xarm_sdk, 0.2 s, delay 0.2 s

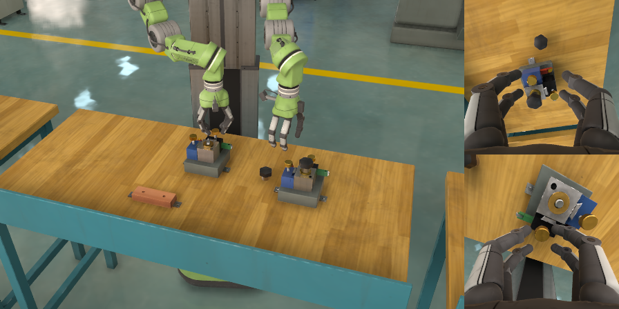R 335 5 117, 0 0 -100, 18 -98 0, 31, tips 18 -23 147, 18 24 146, -18 24 147, -18 -23 146. L 476 232 175, 0 0 -100, -88 48 0, 64, tips 19 40 147, 18 -40 147, -18 -40 147, -18 40 147. Base. Camera 1732 171 991, -82 -7 -57, -7 100 -2
right.set_servo_cartesian([335.0, 5.0, 117.0, 180.0, 0.1, 10.3])
right.set_gripper_position(211)
right.move_thumb(17.9, -23.4, 146.7)
right.move_index(18.4, 23.8, 146.2)
right.move_middle(-18.4, 23.6, 146.7)
right.move_ring(-18.4, -23.3, 146.3)
left.set_servo_cartesian([475.8, 232.0, 174.9, -179.9, 0.0, -118.8])
left.set_gripper_position(429)
left.move_thumb(18.7, 39.7, 147.0)
left.move_index(18.4, -39.8, 146.7)
left.move_middle(-18.4, -39.7, 146.8)
left.move_ring(-18.4, 39.6, 146.6)
base.move(0.0, 0.0, 0.0)

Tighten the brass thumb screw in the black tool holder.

right.set_servo_cartesian([328.7, -2.9, 117.0, 180.1, 0.0, 33.7])
right.set_gripper_position(213)
right.move_index(18.4, 23.9, 146.2)
right.move_middle(-18.4, 23.6, 146.0)
right.move_ring(-18.4, -23.6, 146.4)
left.set_servo_cartesian([475.7, 232.0, 175.1, -179.8, 0.0, -118.8])
left.set_gripper_position(432)
left.move_thumb(18.7, 40.0, 147.0)
left.move_index(18.4, -40.2, 146.7)
left.move_middle(-18.4, -40.3, 146.7)
left.move_ring(-18.4, 39.9, 146.6)
base.move(0.0, 0.1, 0.0)
